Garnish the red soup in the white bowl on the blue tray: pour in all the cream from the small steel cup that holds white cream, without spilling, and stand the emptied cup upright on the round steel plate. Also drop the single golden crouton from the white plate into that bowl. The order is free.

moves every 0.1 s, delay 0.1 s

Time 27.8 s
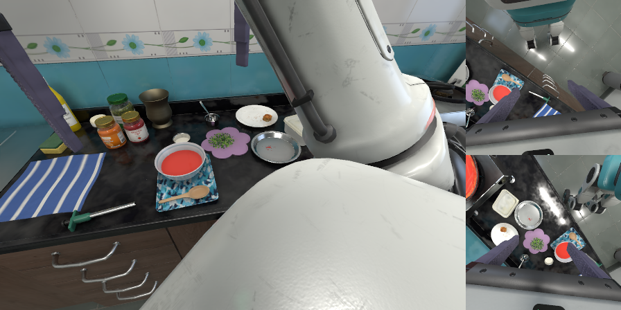C543 R513532368500600500443500418128e492479297 L442537279500600500443500418128e423484208

hold
R496500502500498501500 L497500496
R491501506501496502494 L492500489
R482502512502493503500 L484500478
R474503517503489504490 L477500468
R469505520503486506500 L473500462e482502462
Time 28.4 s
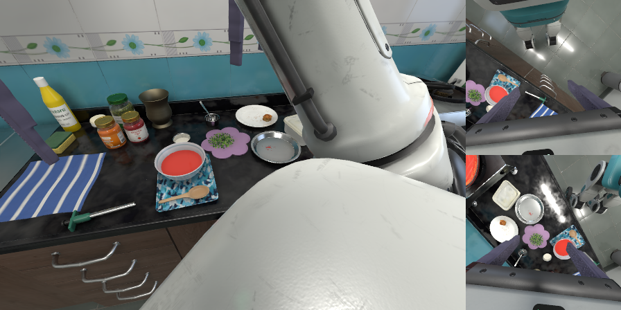C543 R508533371497600502450500413118e492479298 L437537272500600501444500417128e420484202

R467507521504485507496 L473500461e485503460
R467510520503485508500 L478499467
R467513518503484508495e505502512 L483500476
R468517517503484508500e505502512 L490500487
R470519516502485508496 L497500495
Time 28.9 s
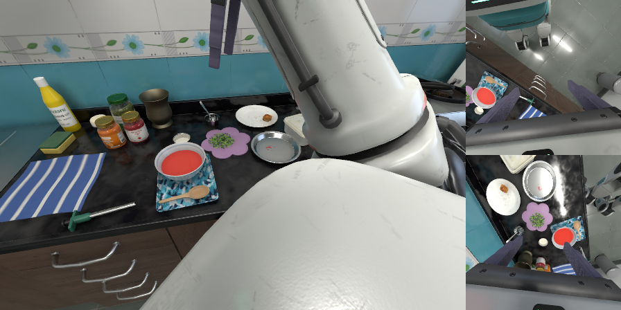C543 R490539382482598504478500402109e494481305 L425537255500600501444501417128e412486183

R472521514501485508500
R472523513501484508495
R473527511501484508500
R474529508500485508496
R476532507499485508500
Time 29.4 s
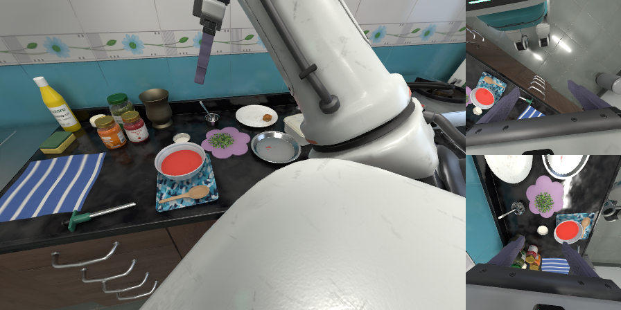C543 R474552389468595497508500400096e495485314 L425537254500600500443500418128e412487182

R477535506499485508495
R478537504499485508500e505518524
R480539502498484508496e504524525
R482542501498484508500e499532525
R483546500497485507496e495541523
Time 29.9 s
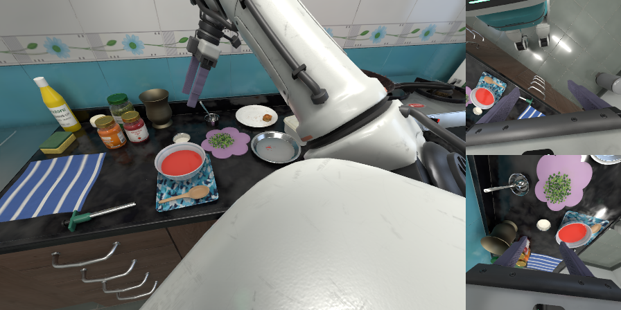C543 R462572391458589482538499407087e496497328 L425537255500600500443500418128e412487182

R484545499497486507500e495545521
R487543498497487506500e499545519
R490534497498490505500e501537515
R493524498498493503500e502529509
R496513499499496502500e502518505
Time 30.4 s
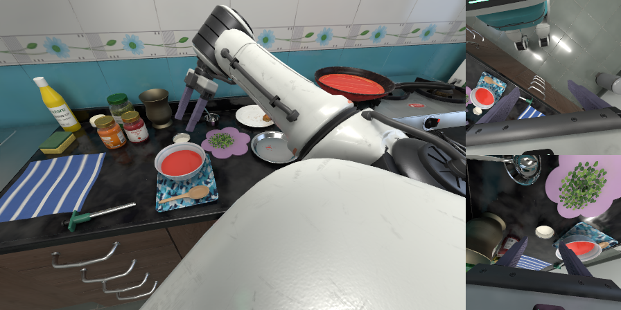C543 R454594390455583467559500419083e495520339 L425537254500600500444500417128e412487182

R499506499e500507501
hold
hold
hold
R499501500
R497507498
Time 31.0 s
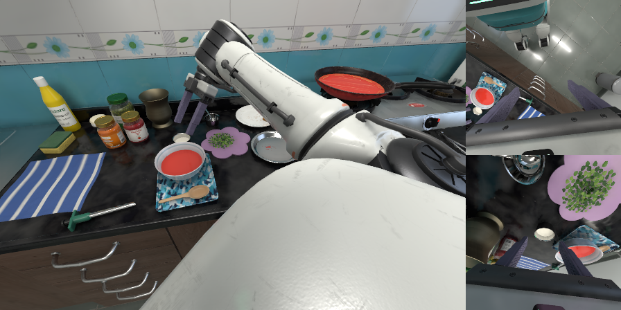C543 R454597389454582465561500421083e496524340 L425537255500600500444500417128e412487182

R495515496
R494522494
R492525493
R493522495e492515497
R496517497500500500465e494514497
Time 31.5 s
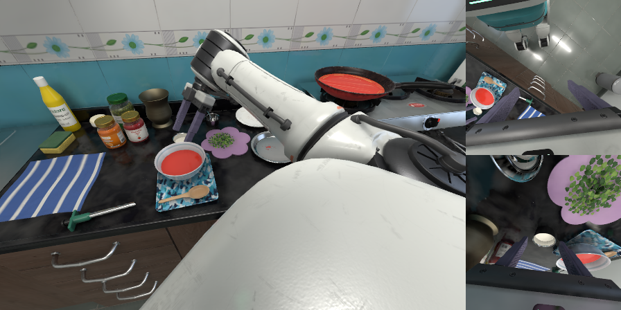C543 R451605387454582465561500421083e493528339 L425537255500600500443500418128e412487182

R498510499
R500504500
hold
hold
hold
